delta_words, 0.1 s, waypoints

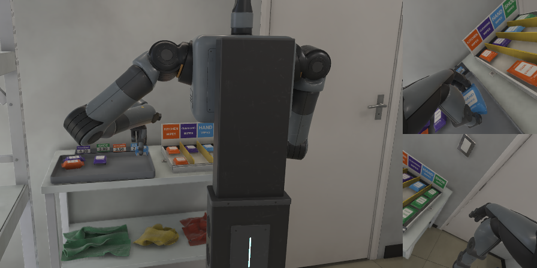R 391 259 1530, 0 100 0, -10 0 99, 96, tips 17 -13 122, 29 106 123, 6 107 125, -18 107 121. L -236 428 1465, 0 100 0, 11 0 -99, 57, tips 17 -9 124, 27 -83 125, 6 -83 125, -13 -40 64. Base. Camera 511, 0 24 97, 100 -2 0

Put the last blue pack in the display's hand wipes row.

R right 0 tipaway 0 L right 72 away 35 cw 1 close 3t500498500i500501500m500502500r500500501 B500500500
